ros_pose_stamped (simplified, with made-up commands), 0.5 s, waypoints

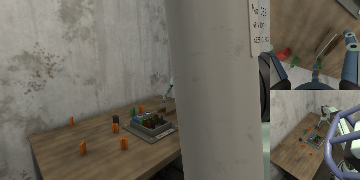R 461 -448 95, 0 1 -100, 100 1 0, 142, tips 0 -111 126, 74 43 145, -74 43 145. Base. Camera -123 319 397, 77 -59 -24, -62 -78 -6
pose: {position: {x: 0.4608, y: -0.4476, z: 0.0946}, orientation: {x: -0.703, y: -0.711, z: 0.000, w: 0.003}}
gripper: {position: 0.1421}
thumb: {thumb_x: 0.0000, thumb_y: -0.1111, thumb_z: 0.1262}
index: {index_x: 0.0742, index_y: 0.0429, index_z: 0.1451}
middle: {middle_x: -0.0740, middle_y: 0.0432, middle_z: 0.1451}
base: {forward: 0.0000, left: 0.0000, turn_left: 0.000}

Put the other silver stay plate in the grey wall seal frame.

pose: {position: {x: 0.4614, y: -0.4483, z: 0.0657}, orientation: {x: -0.703, y: -0.711, z: 0.000, w: 0.003}}
thumb: {thumb_x: 0.0000, thumb_y: -0.1116, thumb_z: 0.1259}
index: {index_x: 0.0742, index_y: 0.0427, index_z: 0.1452}
middle: {middle_x: -0.0739, middle_y: 0.0432, middle_z: 0.1452}
